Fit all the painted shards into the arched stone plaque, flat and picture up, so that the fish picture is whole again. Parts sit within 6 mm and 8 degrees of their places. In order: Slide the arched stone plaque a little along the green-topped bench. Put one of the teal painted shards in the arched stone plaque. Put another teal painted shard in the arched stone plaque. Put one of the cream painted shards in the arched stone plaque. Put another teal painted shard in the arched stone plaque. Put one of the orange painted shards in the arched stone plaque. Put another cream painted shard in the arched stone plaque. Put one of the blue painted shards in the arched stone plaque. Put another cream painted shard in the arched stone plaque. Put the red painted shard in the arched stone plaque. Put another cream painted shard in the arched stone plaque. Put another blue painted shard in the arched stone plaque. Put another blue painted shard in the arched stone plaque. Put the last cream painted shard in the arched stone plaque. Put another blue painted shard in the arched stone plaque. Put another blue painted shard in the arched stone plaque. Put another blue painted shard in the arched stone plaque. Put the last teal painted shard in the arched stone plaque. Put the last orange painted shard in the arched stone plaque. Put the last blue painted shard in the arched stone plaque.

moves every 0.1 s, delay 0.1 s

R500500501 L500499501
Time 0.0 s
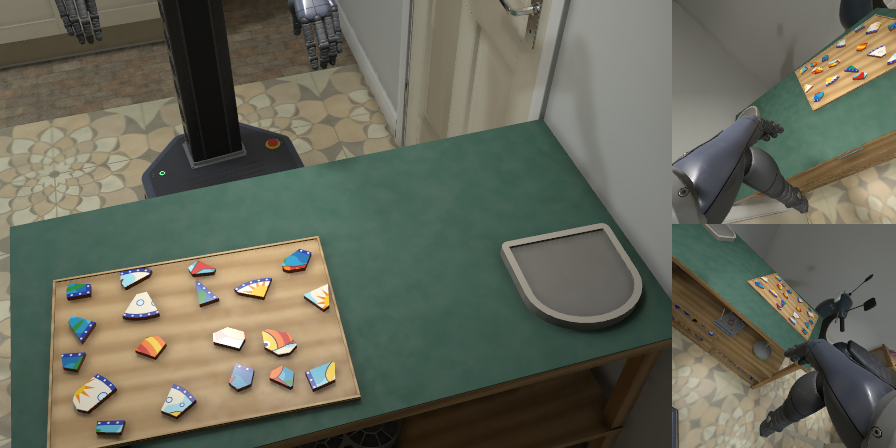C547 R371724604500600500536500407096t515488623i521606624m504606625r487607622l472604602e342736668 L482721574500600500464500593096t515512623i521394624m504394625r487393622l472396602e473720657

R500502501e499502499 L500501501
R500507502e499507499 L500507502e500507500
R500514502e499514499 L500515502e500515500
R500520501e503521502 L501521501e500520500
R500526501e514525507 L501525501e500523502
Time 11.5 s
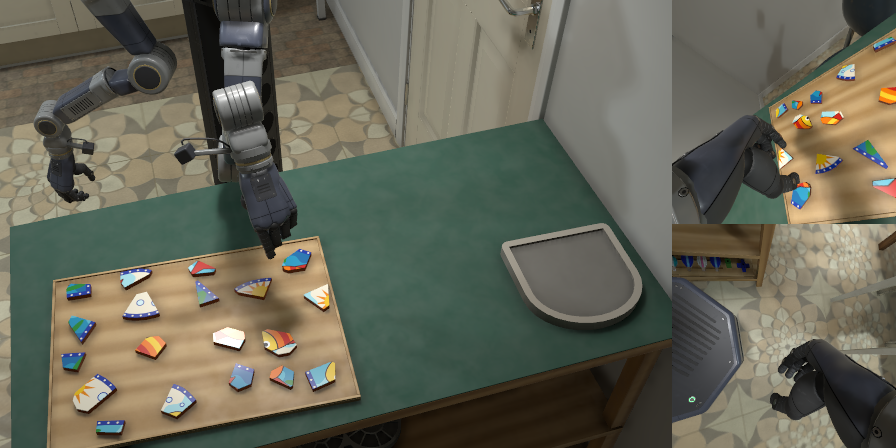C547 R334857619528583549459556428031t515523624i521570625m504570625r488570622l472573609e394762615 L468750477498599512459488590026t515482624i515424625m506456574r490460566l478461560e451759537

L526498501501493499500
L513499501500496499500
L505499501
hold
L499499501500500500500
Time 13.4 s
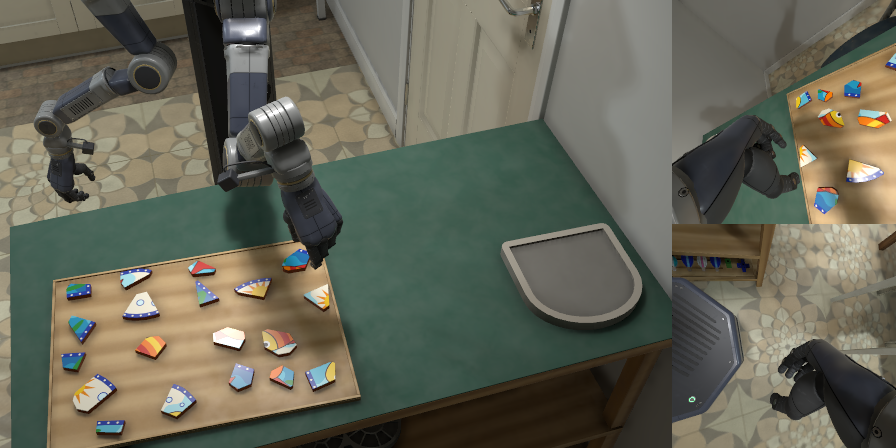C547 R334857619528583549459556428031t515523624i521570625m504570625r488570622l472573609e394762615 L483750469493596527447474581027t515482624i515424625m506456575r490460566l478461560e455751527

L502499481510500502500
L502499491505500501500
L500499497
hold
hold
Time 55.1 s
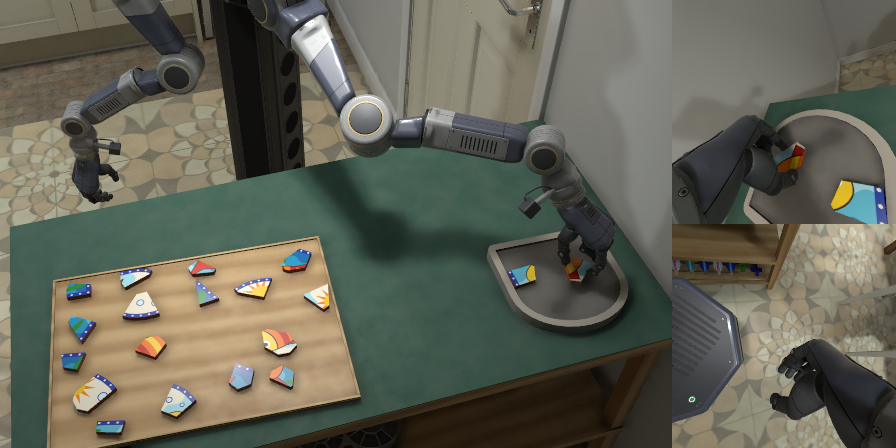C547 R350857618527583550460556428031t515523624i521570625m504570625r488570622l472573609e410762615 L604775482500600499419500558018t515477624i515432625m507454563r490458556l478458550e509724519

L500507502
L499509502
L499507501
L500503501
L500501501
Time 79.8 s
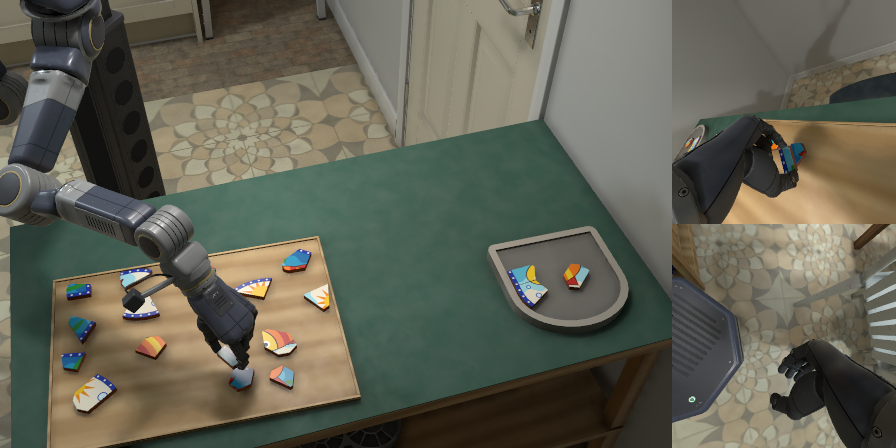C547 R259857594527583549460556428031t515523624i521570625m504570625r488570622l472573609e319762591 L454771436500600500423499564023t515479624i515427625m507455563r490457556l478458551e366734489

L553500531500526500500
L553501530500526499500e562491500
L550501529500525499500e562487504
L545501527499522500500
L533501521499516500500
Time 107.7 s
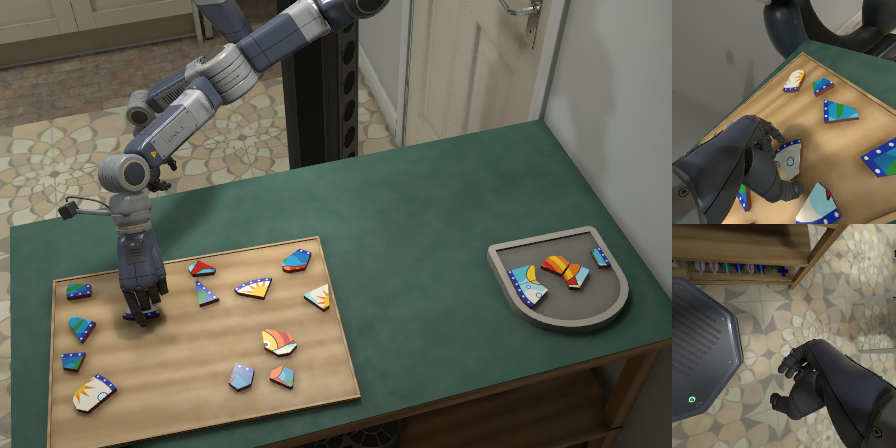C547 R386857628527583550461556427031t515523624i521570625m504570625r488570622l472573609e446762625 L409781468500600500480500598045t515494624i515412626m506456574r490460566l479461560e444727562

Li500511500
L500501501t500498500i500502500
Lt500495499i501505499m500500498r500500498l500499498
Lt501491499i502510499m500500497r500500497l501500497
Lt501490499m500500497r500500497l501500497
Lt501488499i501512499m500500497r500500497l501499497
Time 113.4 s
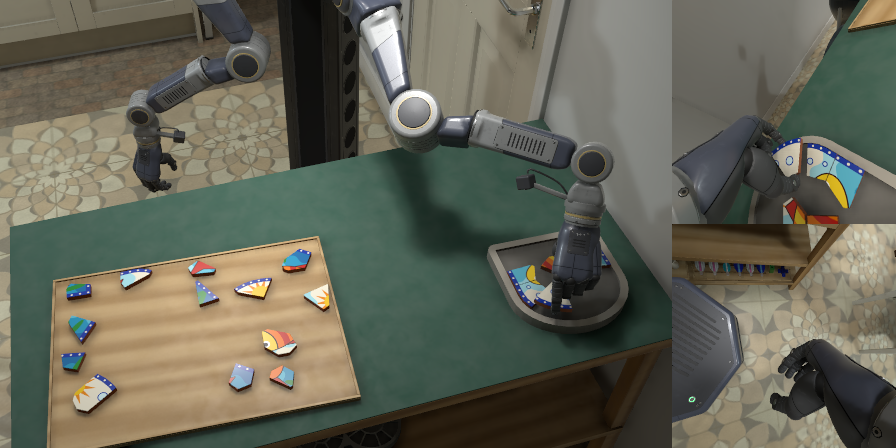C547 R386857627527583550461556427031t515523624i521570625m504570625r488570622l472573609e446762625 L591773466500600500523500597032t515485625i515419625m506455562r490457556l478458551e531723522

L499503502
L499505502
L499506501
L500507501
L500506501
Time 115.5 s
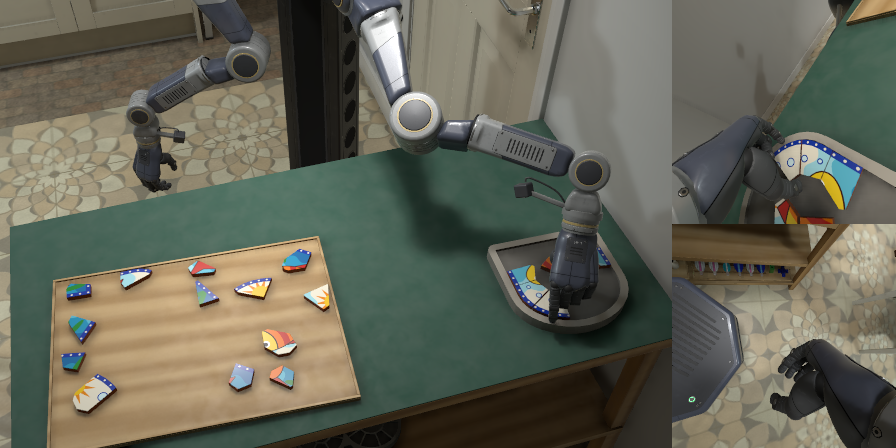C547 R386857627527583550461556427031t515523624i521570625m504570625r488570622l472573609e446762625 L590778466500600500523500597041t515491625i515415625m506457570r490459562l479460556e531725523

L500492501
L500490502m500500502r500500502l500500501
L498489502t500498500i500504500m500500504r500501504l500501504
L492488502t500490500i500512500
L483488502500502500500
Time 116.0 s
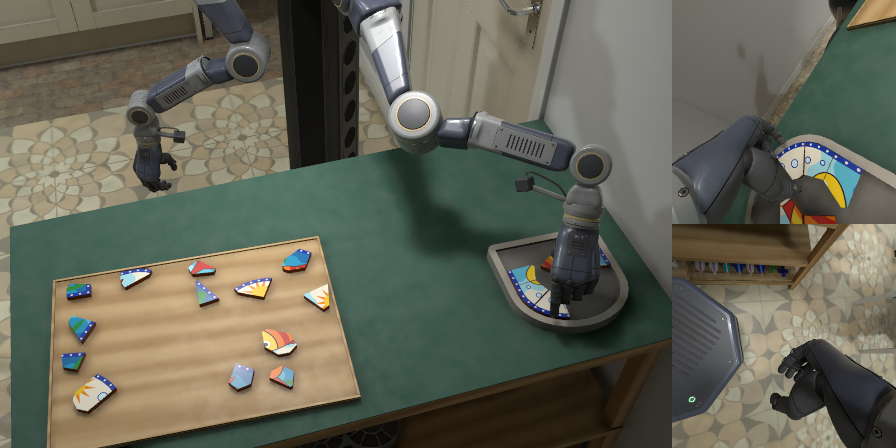C547 R386856627527583550461556427031t515523624i521570625m504570625r488570622l472573609e446762625 L590774466500600500523500597038t515490625i515418625m506457573r490460565l478461559e531724522

L468491503500505500500t500491500i500505500e473504494
L455494504500507500500t500501499i500503499e462508495
L444497504500508500500t500496499i500508499m500500499r500499498l501500498e455511498
L439499505500509501500t500500499i500501500m500500501r500499500l501500500e453514503
L437499505500510501500t500495500i500503500m500500499r500500499l500500499e453513507
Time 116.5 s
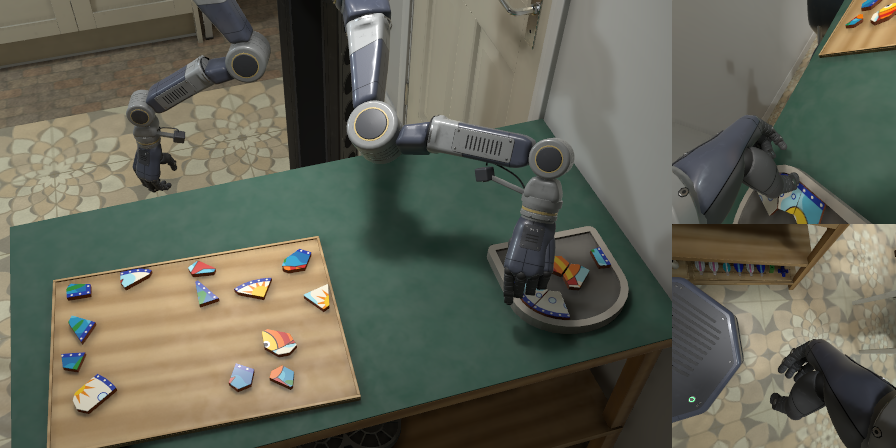C547 R386856627527583550461556427031t515523624i521570625m504570625r488570622l472573609e446762625 L568771467501600500534500594023t515481624i515430625m506457573r490460565l479461559e514728520

L437499505501510500500t500499500i500497500m500500501r500500501l500500501e454512510
L437499505501510500500t500497500i500502500e456511513
L437500505500509501500t500500501i500498500r500500501e458510516
L437499505500509501500e460508518
L437499505501510500500t500501500e462508521
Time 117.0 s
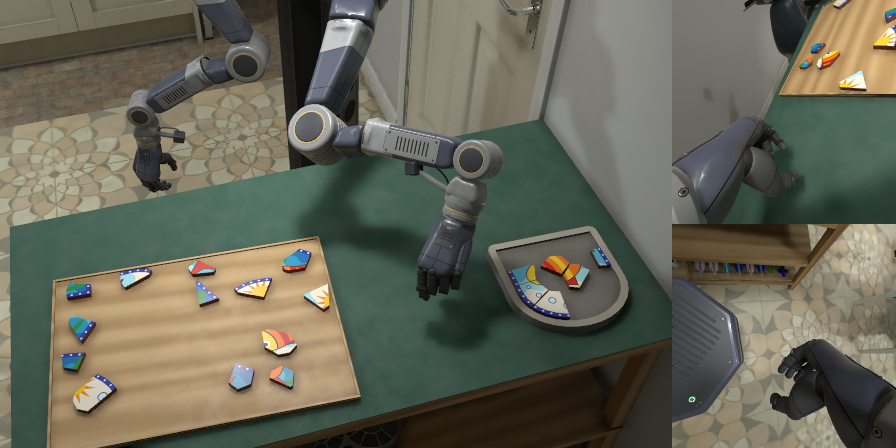C547 R386857627527583550461556427031t515523624i521570625m504570625r488570622l472573609e446762625 L533771469500600500550500587021t515478625i515429625m506457574r490460566l479461560e488735527

L437499505500510500500e464506523
L437499505500509501500e467505524
L437499504500509501500e470504524
L438499504500510500500e472503525
L438499505500510500500e475501525
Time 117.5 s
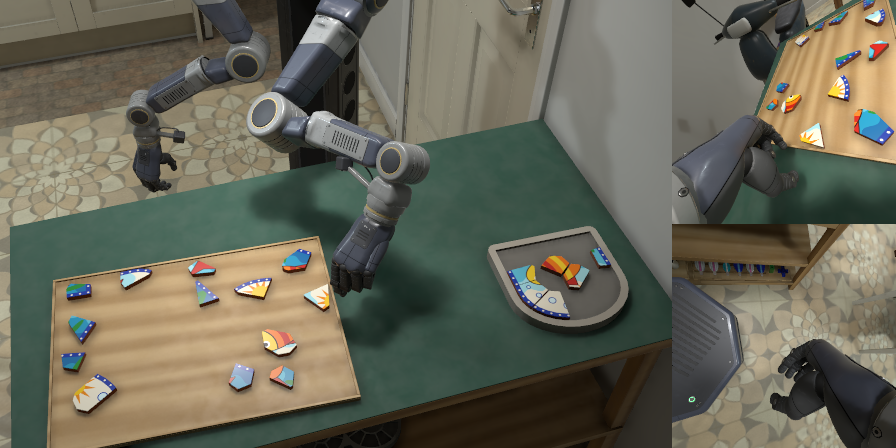C547 R386857627527583550461556427031t515523624i521570625m504570625r488570622l472573609e446762625 L499771471500600500565500576022t515479624i515427625m506457574r490460566l479461560e469738539

L437499505500510501500e477500524
L437500504500509501500e480499522
L437500504500509500500e482497521
L437500505500510500500e484496519
L439501505500510501500e487496516
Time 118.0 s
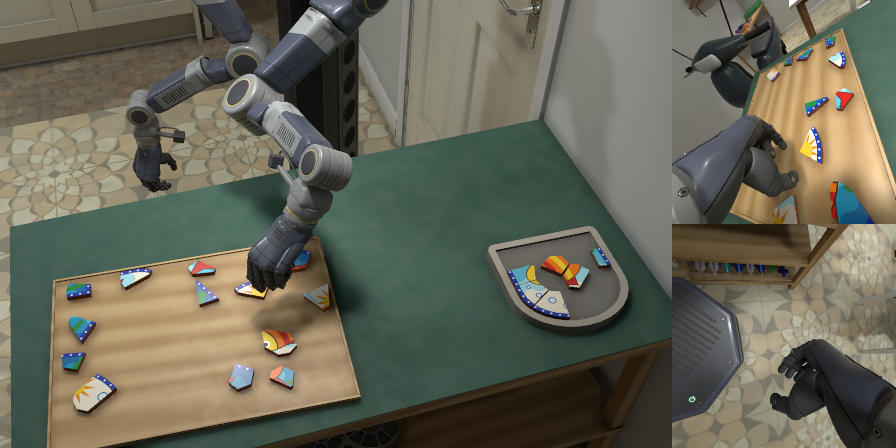C547 R386857627527583550461556427031t515523624i521570625m504570625r488570622l472573609e446762625 L464771473500600500578500563022t515479624i515427625m506457574r490460566l479461560e457738553

L442502504500509501500e489496513
L447502504500508500500e491495510
L461503503499506500500e494496506
L476502502499503501500
L489501501500501501500
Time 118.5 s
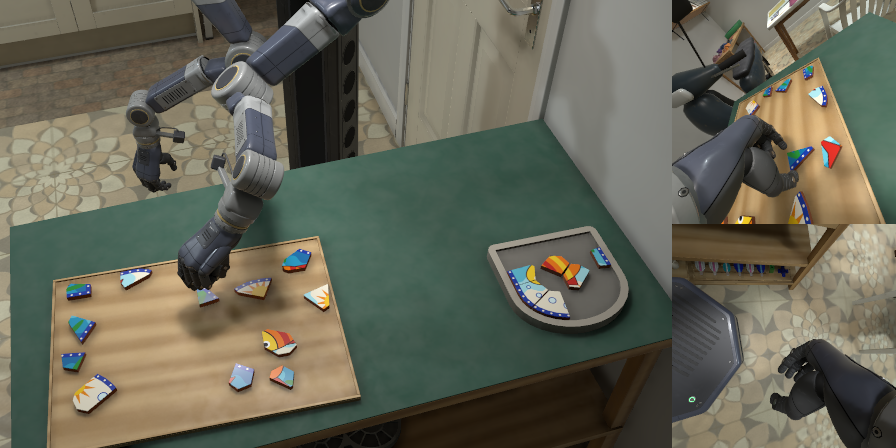C547 R386857627527583550461556427031t515523624i521570625m504570625r488570622l472573609e446762625 L437773475501600500586500551022t515479624i515427625m506457574r490460566l479461560e451736559

L497500501
hold
hold
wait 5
L502499500
hold
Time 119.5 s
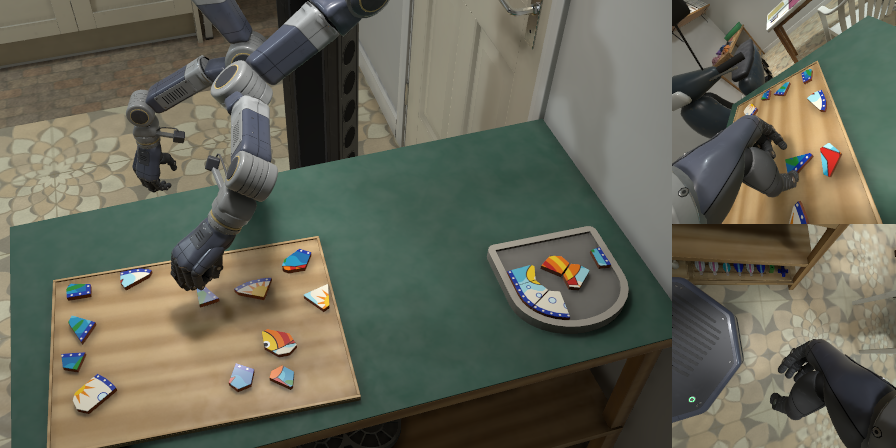C547 R386857628527583550461556427031t515523624i521570625m504570625r488570622l472573609e446762625 L435773475500600500586500551022t515479624i515427625m506457574r490460566l479461560e451736560

hold
hold
L501502500500501500500
L501504500
L502505500
L502505500
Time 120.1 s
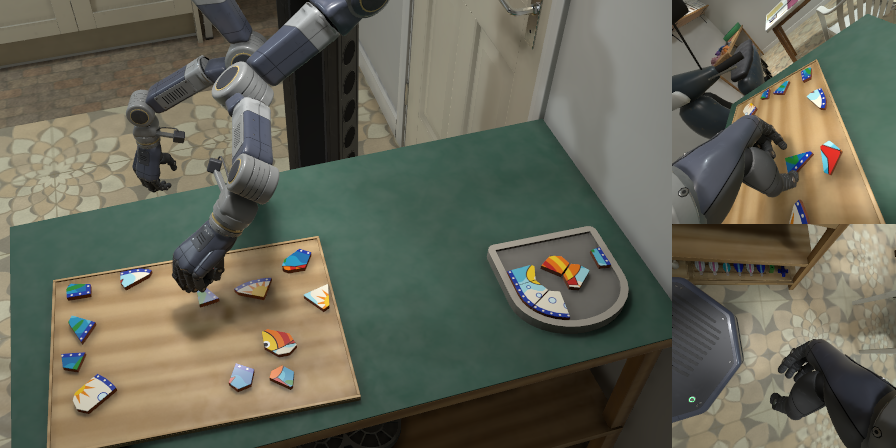C547 R386857627527583550461556427031t515523624i521570625m504570625r488570622l472573609e446762625 L436774474500600500587500550022t515479624i515427625m506457574r490460566l479461560e451736559

L501506500
L501508501
L501511501499500500500
L500513501
L500510501
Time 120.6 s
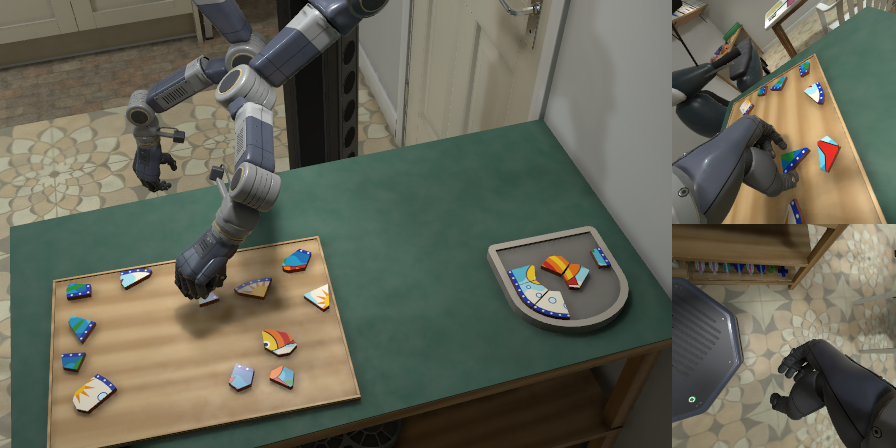C547 R386857627527583550461556427031t515523624i521570625m504570625r488570622l472573609e446762625 L436779474500600500586500550022t515479624i515427625m506457574r490460566l479461560e452738559

L501506501t500496500i500503500
L501503500t500488500i500510500
L500502500i500510500
L500501501t500498500i500501500
Lt500494498i500504499m500500499r500500499l500500499
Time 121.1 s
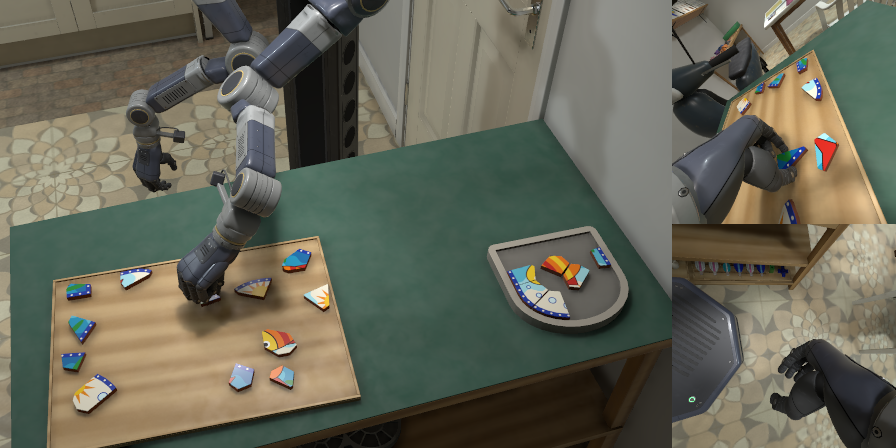C547 R386857628527583550461556427031t515523624i521570625m504570625r488570622l472573609e446762625 L436782474500600500586500550012t515472625i515434626m506457574r490460566l479461560e453739560

Lt501490497i501508497m500500497r500500497l501500497
Lt501488497i501510497
Li501510497m500500497r500500497l501500497
Li501509498m500500497r500500497l501500497
L501500501m500500497r500500497
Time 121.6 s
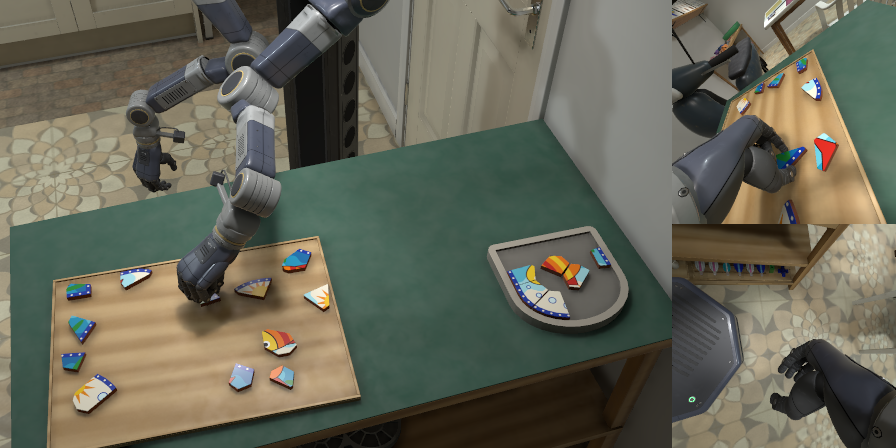C547 R386857628527583550461556427031t515523624i521570625m504570625r488570622l472573609e446762625 L436782474500600500586500550010t515471624i515435625m506456571r490460563l479461556e453739560

L501496501m500500497r500500497l500500498
L500490501m500500497r500500497l500500498
L500484500t501493499i501506499m500500497l500500498
L502482501t501497499i501503499m500500497r499499498l500499499e495491497
L508482502500499500500m500499499r499498500
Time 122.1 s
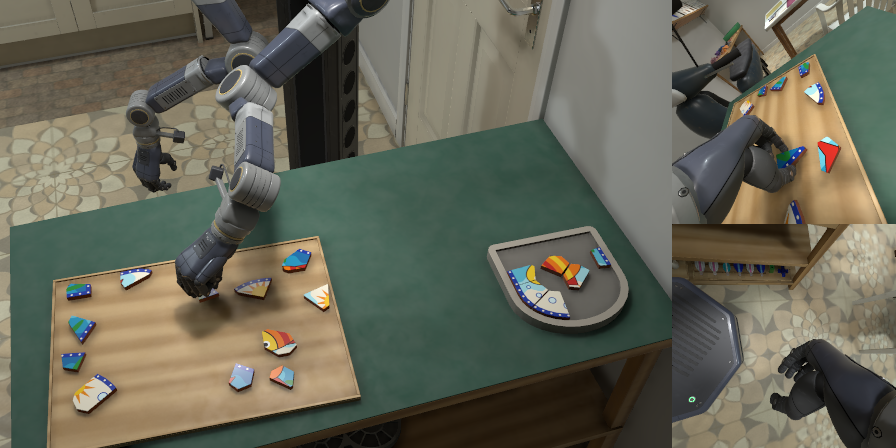C547 R386857627527583550461556427031t515523624i521570625m504570625r488570622l472573609e446762625 L436777474500600499587500550010t515471624i515435625m507456566r491460558l479461553e453738560

L516484503500497500500l500499500
L532489505500494500500m500500501l500499501
L546494508501491500500
L557497509501489500500e506508499
L562499510500488500500t500495499i500505499e507508497
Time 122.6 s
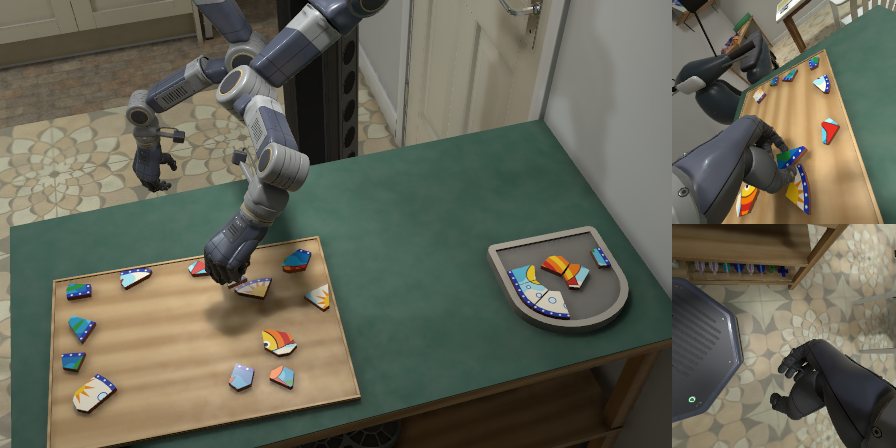C547 R386857627527583550461556427031t515523624i521570625m504570625r488570622l472573609e446762625 L452771477500600500581500559011t515471624i516434625m507456566r490458559l478459553e453738560

L564500510500487500500t500494499i500506499l500500499e510508494
L564500510500487500500t501492499i501507499m500499499r500499498e513507490
L564499510501487499500t501494499i501506499m500499498l500499498e514506486
L564500511501487499500t500497499i500504499m500500499r500500499l501500500e516505482
L564500511500488500500i500504499m500500501r500500501e518503479
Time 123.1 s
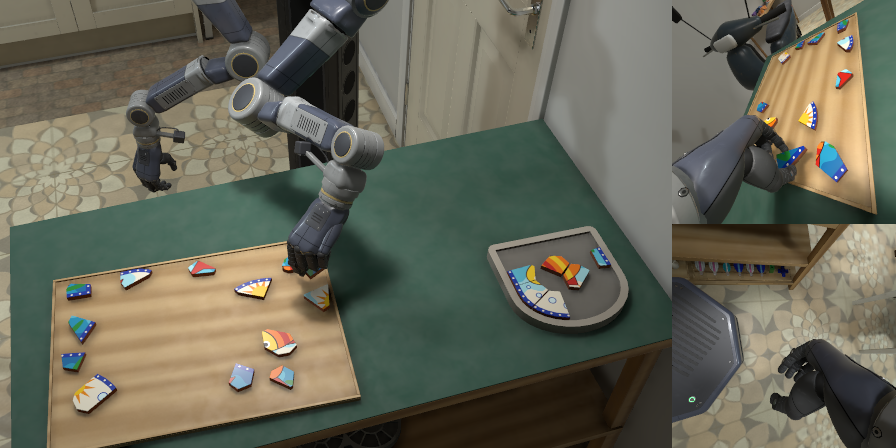C547 R386857628527583550461556427031t515523624i521570625m504570625r488570622l472573609e446762625 L487771482500600500564500577011t515471624i515434625m507455564r490457557l478459552e459742556

L564499510500488500500e522502477
L564499510500487500500t500495499m500500502r500500501l500500501e525501476
L564500511500487500500e527500475
L564500511501487500500e531499474
L563499510501487499500e534498474
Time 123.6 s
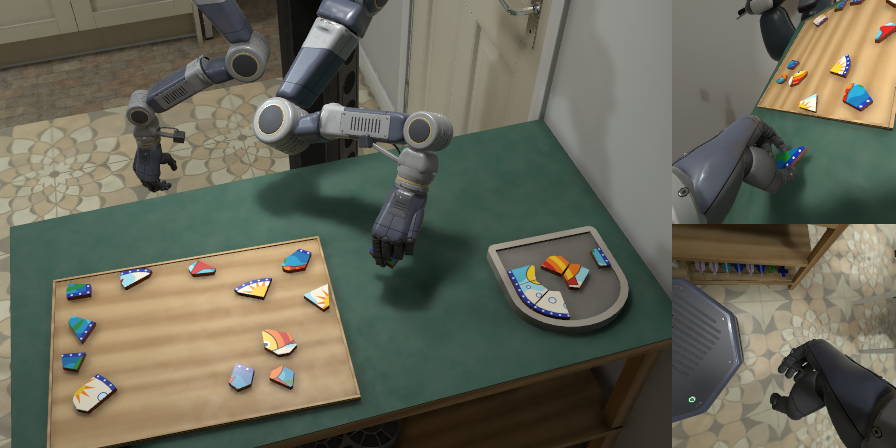C547 R386857627527583550461556427031t515523624i521570625m504570625r488570622l472573609e446762625 L522772487499600500544500590011t515471624i515434625m507456566r490458559l478459553e471743543

L563499510500487499500e536496476
L563499510500487500500e539495478
L564500511500488500500e542494480
L563502511500488499500i501506499e543493483
L560502510499488499500t500494499i501507498e540493487
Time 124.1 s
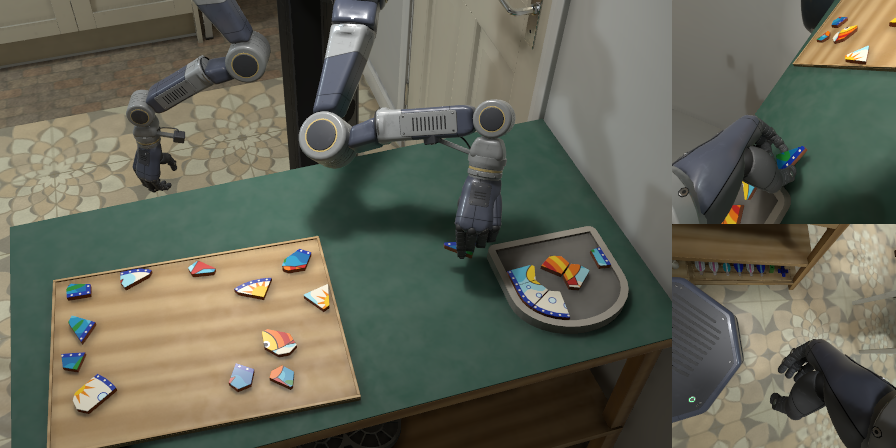C547 R386857627527583550461556427031t515523624i521570625m504570625r488570622l472573609e446762625 L557772493499600501521499598011t515471624i515434625m507456566r490458559l478459553e492741530

L553502509499489499500t500493499i501508498m500500499r500500499l501500499e537493491
L539502508500491499500t501491498i501509498m500500498r500500498
L524501505500495499500t501490498i501509498m500500497r500499498l500499498
L512500503500498500500t501491498i501508498m500499498r500499498
L504499501500499500500t501495499i501504499r500500499
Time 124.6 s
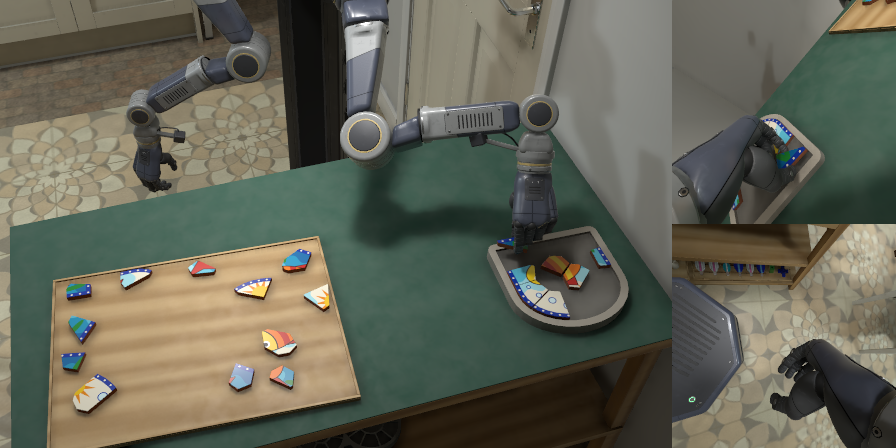C547 R386856627527583550461556427031t515523624i521570625m504570625r488570622l472573609e446762625 L579773496500600500506500600010t515471624i515435625m507456564r490457557l478458552e510738525

L500499501t501496499m500500501r500501501l501501501
Lm500501502r500501502l501501502
Lm500501502
Lm500500502r500500501
hold
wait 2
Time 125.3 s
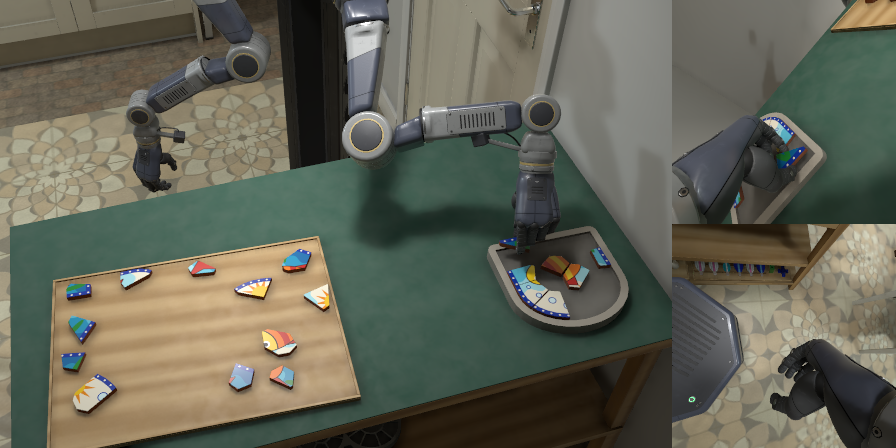C547 R386857627527583550461556427031t515523624i521570625m504570625r488570622l472573609e446762625 L579773496500600501505499600011t515471624i516435625m507456566r490458559l479459553e511738525

hold
L498499501
hold
L499499502
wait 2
L500500502
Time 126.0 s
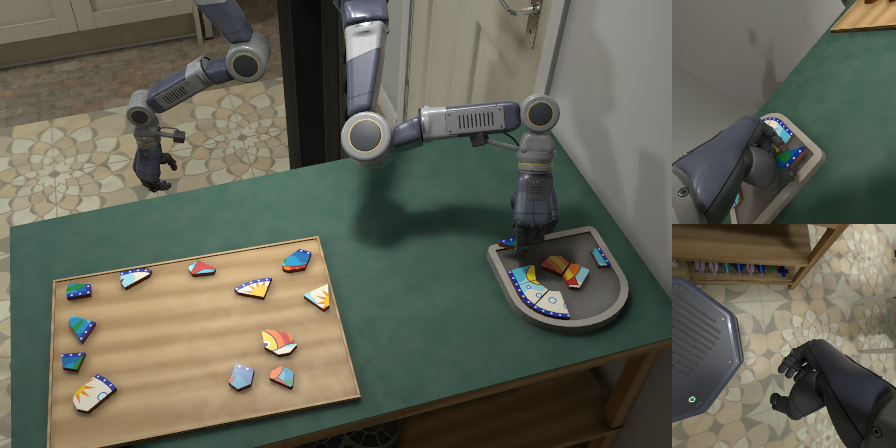C547 R386857627527583550461556427031t515523624i521570625m504570625r488570622l472573609e446762625 L579773496500600501505499600011t515471624i516435625m507456566r490458559l479459553e510738525

L499501502499499500500
L499503502
L499503502500499499500
L500504502500499499500
L500504501
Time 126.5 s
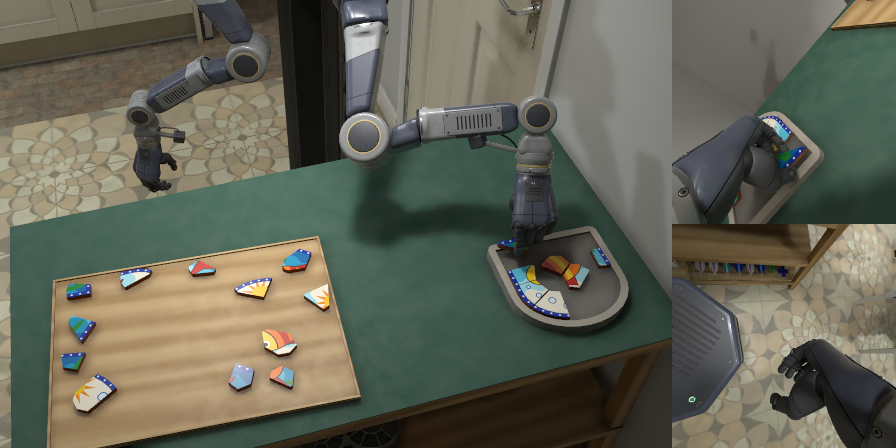C547 R386857627527583550461556427031t515523624i521570625m504570625r488570622l472573609e446762625 L578775496500600500504500600011t515471624i516435625m507456566r490458559l479459553e510739526

L499505501
L499505501
L500504501
L500503501t500497499i500503499r500500501
Lt500499500i500501500r500500501
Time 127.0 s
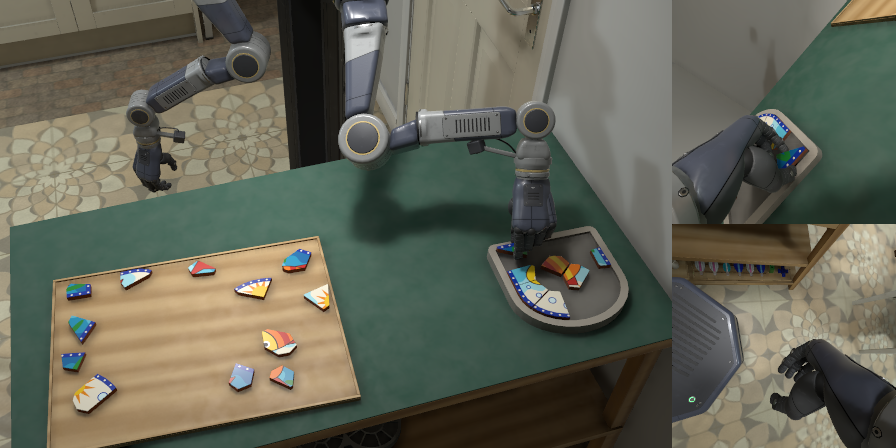C547 R386857627527583550461556427031t515523624i521570625m504570625r488570622l472573609e446762625 L579778496500600500504500600011t515471624i516435625m507456566r490458559l479459553e509740527

Lt500501500i500499500r500500499
Lt500502500i500498500r500500499
Lt500504500i500497500
hold
Li500499500
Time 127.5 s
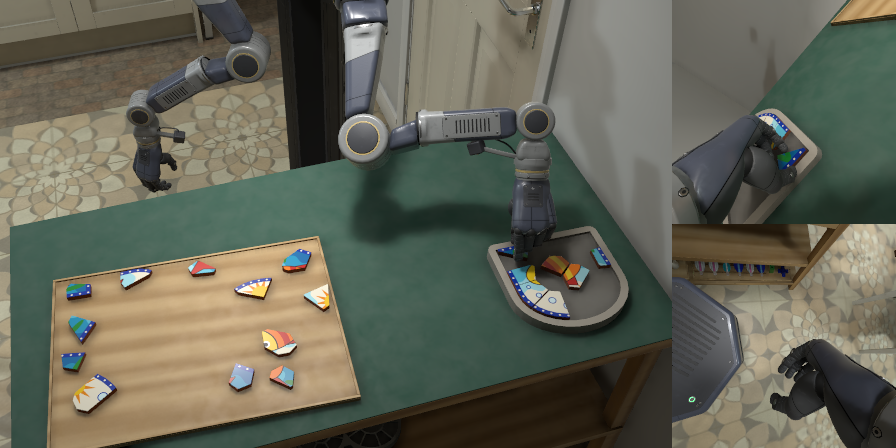C547 R386857627527583550461556427031t515523624i521570625m504570625r488570622l472573609e446762625 L579778496500600500504500600014t515473624i515431625m507455566r490458559l479459553e509740527

Lt500503500
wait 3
L499496501
L499492501
L500488501m500501503r500500502l500500502
L500487502m500501505r500500503
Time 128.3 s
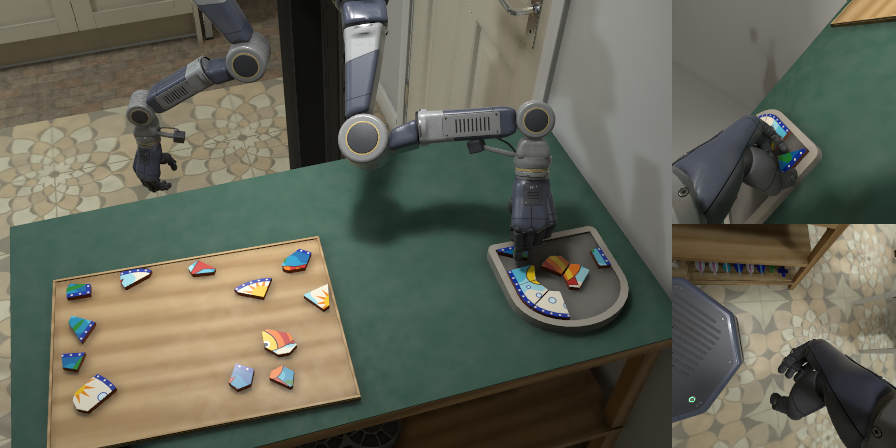C547 R386857627527583550461556427031t515523624i521570625m504570625r488570622l472573609e446762625 L578777496500600500504500600018t515476624i515431625m507455566r490458559l479459553e509740527

L500490501m499500505r500500504
L500494501m500501503l500500502
Lm500500502
Li499500500m500500502r499500502l500500502
hold
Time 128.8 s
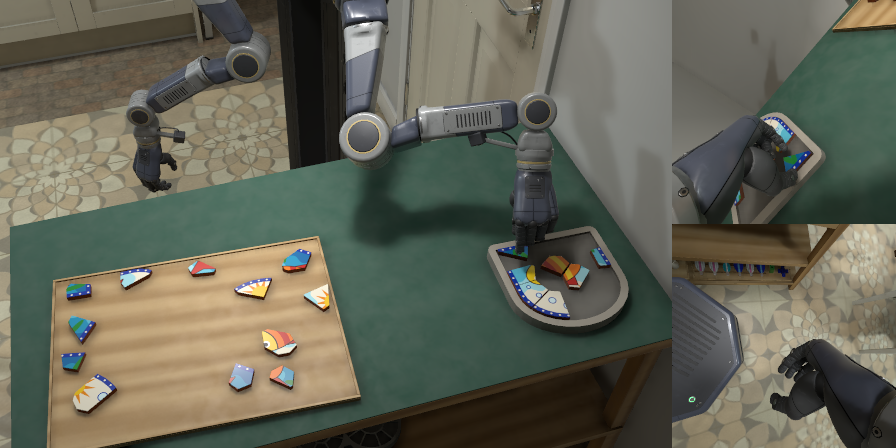C547 R386857627527583550461556427031t515523624i521570625m504570625r488570622l472573609e446762625 L579773496500600500504500600017t515476624i515431625m507457573r490458563l478459557e510739526

Ll500500501
Li500499500m500500501r500501501l500501501
Lt500504501i500494501
Lt500514502i500483502
Lt500526501i500474500r500501501l501500501
Lt500530498i500475498
Lt500522497i500481497l501501501
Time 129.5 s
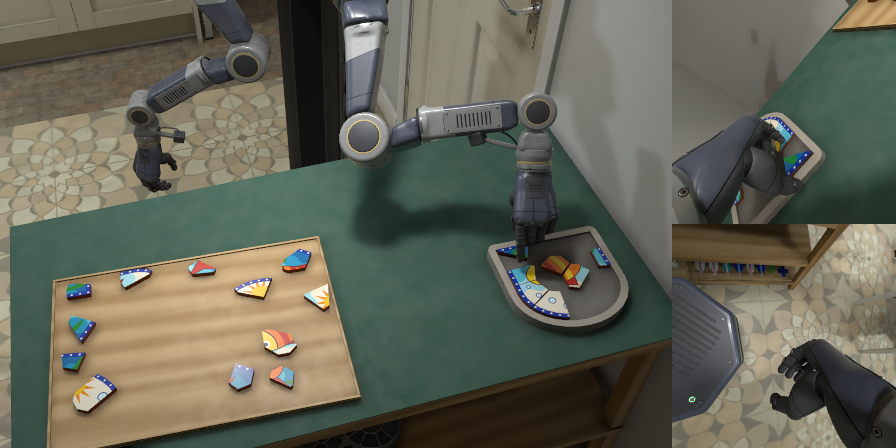C547 R386857627527583550461556427031t515523624i521570625m504570625r488570622l472573609e446762625 L579773496500600500504500600048t515496626i515408627m506457574r490460566l478460559e510739526

hold
hold
hold
L493497500500504500500t500497501i500504501e497497498
L484496498500509500500t500489501i500512501
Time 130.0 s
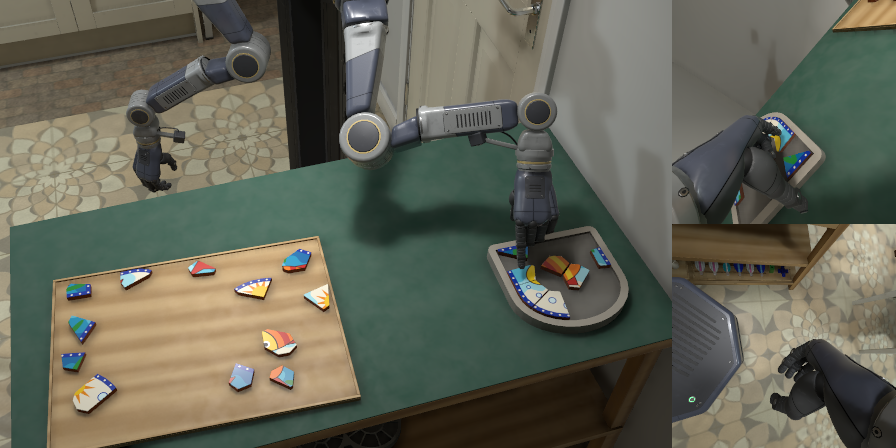C547 R386857627527583550461556427031t515523624i521570625m504570625r488570622l472573609e446762625 L578773497500600500504500600070t515512623i515396624m506457574r490460566l479461559e510739526

L470495496500516500500i500512501
L458496495500522500500t500489499i500508498
L448498493500527500500t500491495i500509489
L443499492500531501500t500489489i501511484e476506507
L441500491500532501500t501489488i500506492e476505507
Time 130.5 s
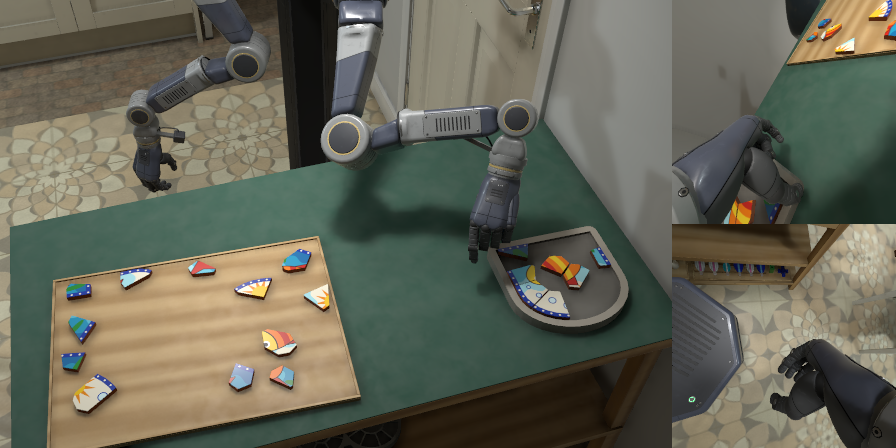C547 R386857627527583550461556427031t515523624i521570625m504570625r488570622l472573609e446762625 L557772493501600500542500591043t515494622i515416619m506457574r490460566l479461559e502741528

L441501491500532501500t500494498i500502501m500500499r500500499l500500499e472496503
L441501492500532501500t500499496i500501497m499500500r500499500l500500501e462475492
L440500492500532501500t500499496i500500498l501500500e458462487
L439500491500532500500t500496495i500502498m500500499r500500499l500500499e460466493
L441500491500532500500t500499496i500500497m501500500r500501500l501500500e466474500
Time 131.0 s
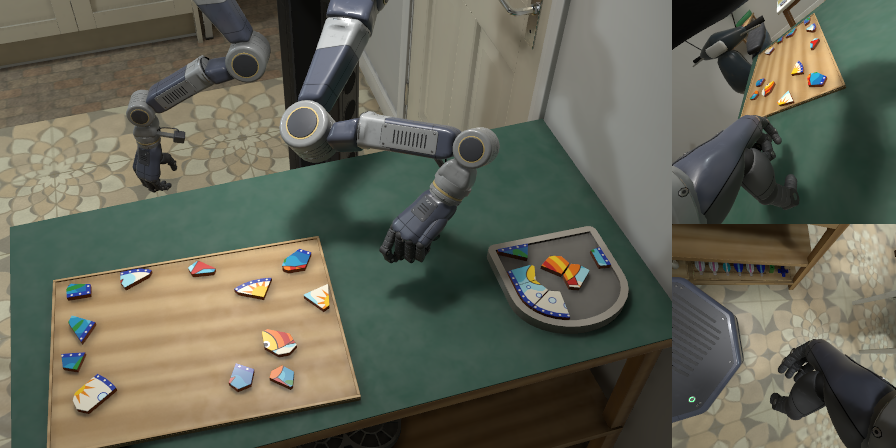C547 R386857627527583550461556427031t515523624i521570625m504570625r488570622l472573609e446762625 L525773488500600500586500551032t516486611i515420612m506457574r490459566l479461560e484733527

L442500492500532500500t500500501i501501499r500500499l500499500e471481505
L442500492500532501500t500498501i501503499m500500498r500499498l500499498e475485507
L441500491500531501500t500501499i500499499m500500501r500500501l500500501e479489508
L441501491500531500500r500500501l500501501e481488507
L441502491500532500500e483480503
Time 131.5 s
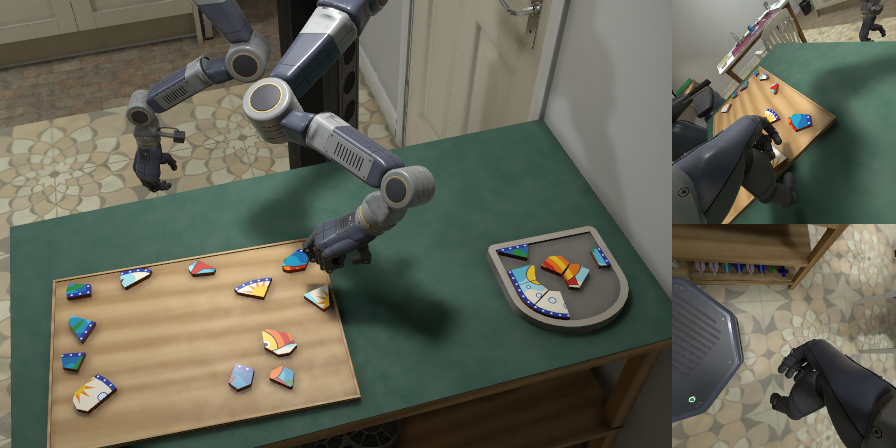C547 R386857627527583550461556427031t515523624i521570625m504570625r488570622l472573609e446762625 L493773482500600500600500493030t515484609i516422610m506457573r490460565l479461559e468723530

L442503491500531500500e487480501
L445503492499529501500e494488499
L450503493500527501500e501494497
L464503495500520500500
L478503498499512500500
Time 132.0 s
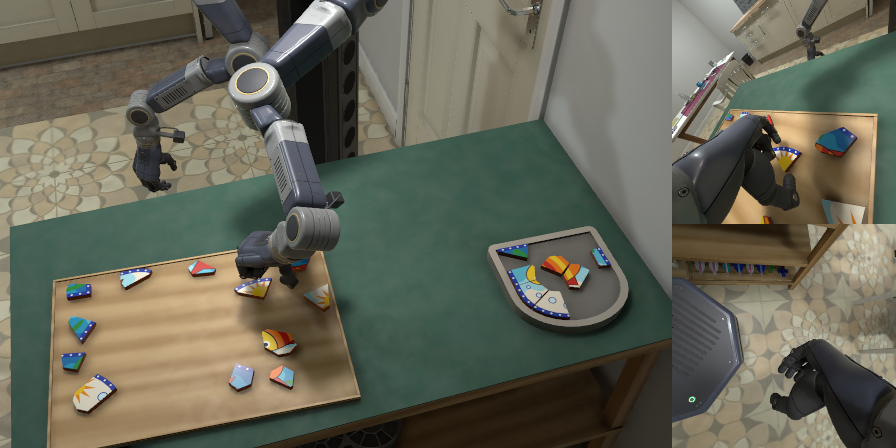C547 R386857627527583550461556427031t515523624i521570625m504570625r488570622l472573609e446762625 L463775478500600501581500441032t515486608i516421609m507457575r490460566l478461560e463715530

L489501499499506501500
L495500500
hold
hold
L501499501
hold
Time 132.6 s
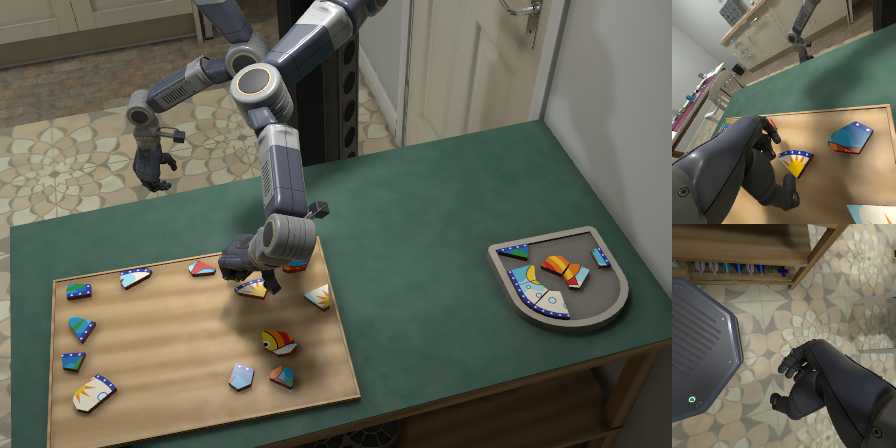C547 R386857627527583550461556427031t515523624i521570625m504570625r488570622l472573609e446762625 L459776477500600500576500435032t515486608i516421609m507457575r490460566l478461560e464715529

hold
hold
hold
L501499501
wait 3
L501503501
L502507501
L502511501
L501512501
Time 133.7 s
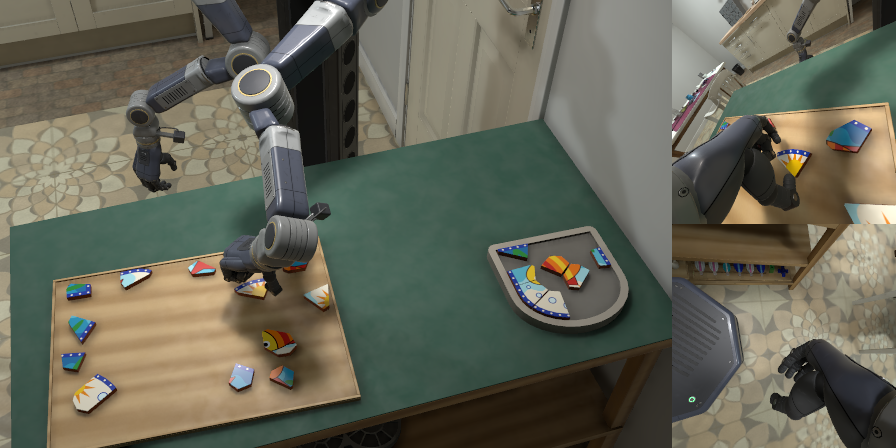C547 R386857627527583550461556427031t515523624i521570625m504570625r488570622l472573609e446762625 L459778477500600500576500435032t515486608i516421609m507457575r490460566l478461560e465716529

L500514501
L500514501
L500511501
L500508501t501496498i501504498
L500505501t502488498i502512498
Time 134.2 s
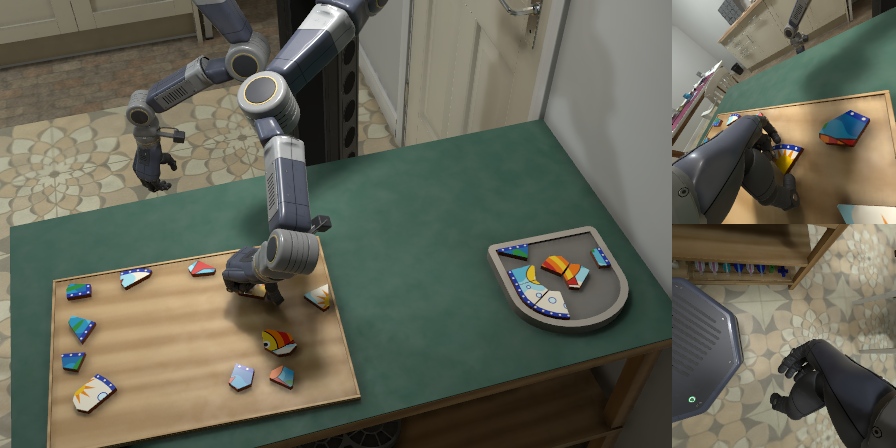C547 R386857627527583550461556427031t515523624i521570625m504570625r488570622l472573609e446762625 L460785477500600500576500435032t515486608i516421609m507457575r490460566l478461560e467719529

Lt500498500i500502500m500500499
L501500501t500501500i499500500
Lt500499499i500501499
Lt501495498i501505498m500500497r500500497l501499498
Lt500493498i501507498
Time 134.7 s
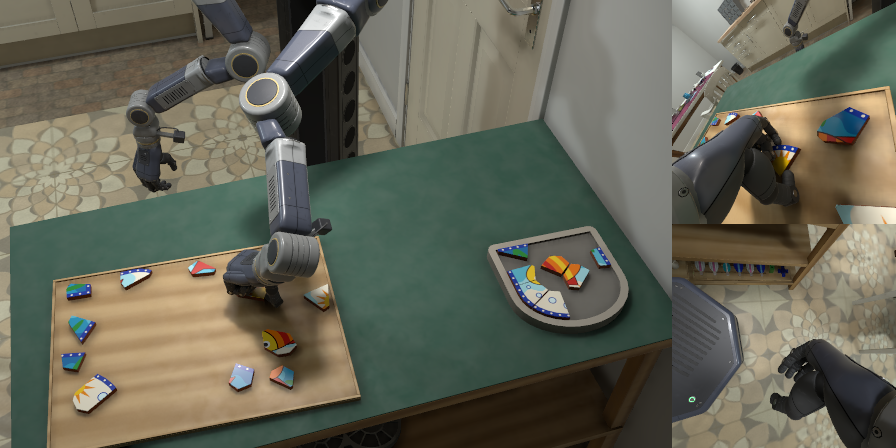C547 R386857627527583550461556427031t515523624i521570625m504570625r488570622l472573609e446762625 L460786477500600500576500435025t516481607i516426608m507457574r490460566l478461560e467720529

Lt500495499m500500497r500500497l501499497
Lt500497500i500503500m500500497r500500497
Lm500500497l500500498
Li500501500m500500497r500500497l500500498
Lt500499500r500499498l500500498
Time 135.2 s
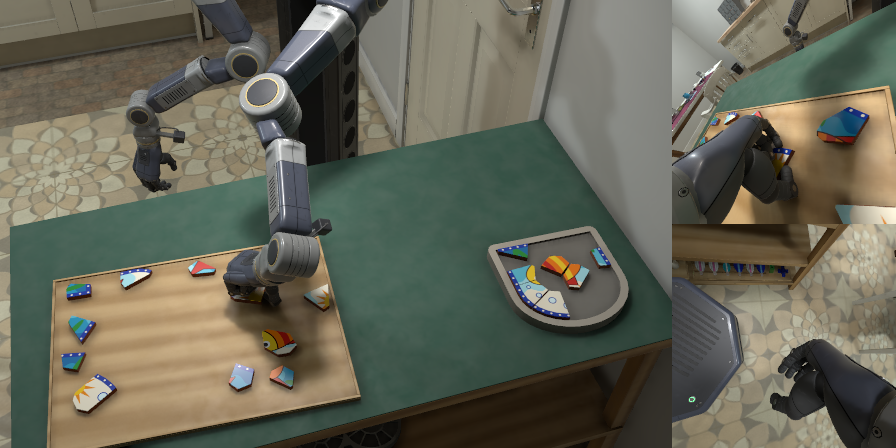C547 R386857627527583550461556427031t515523624i521570625m504570625r488570622l472573609e446762625 L460787477500600500576500435017t516476606i517431607m507457569r490460561l479460556e467720529

Lt500498500i500502500m500499499
Lt501500500i500500501m500500507r500500506l500501505
Lt501498500i500502500m500500505r500500505l500501504
Lm500500501r500500501l500500501
hold
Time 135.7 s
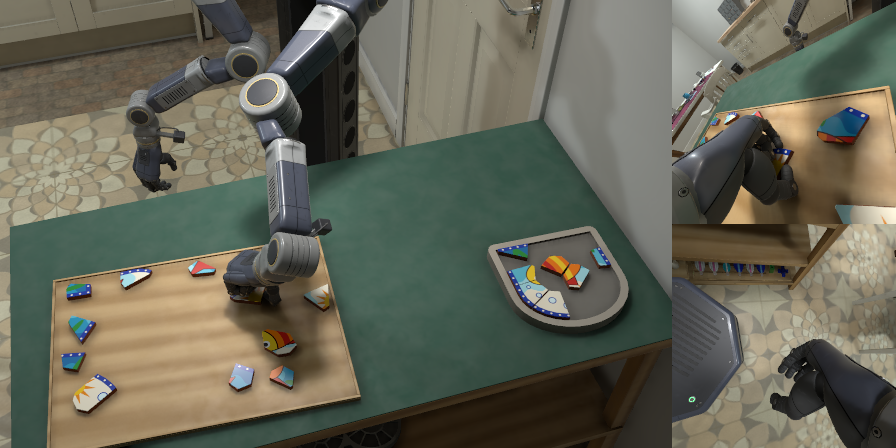C547 R386857627527583550461556427031t515523624i521570625m504570625r488570622l472573609e446762625 L460787477500600500576500435015t517474606i517433607m507457572r490459564l478461558e467720529

Lt500502501i500498501m500500499r500500499
Lt498507502i499492502m500500502r500500502l501500501
Lt498510502i498488502m500500504l500500502
Lt498509501i498489501r500500502l500500502
Lt499508501i499491501r500500502l500500502
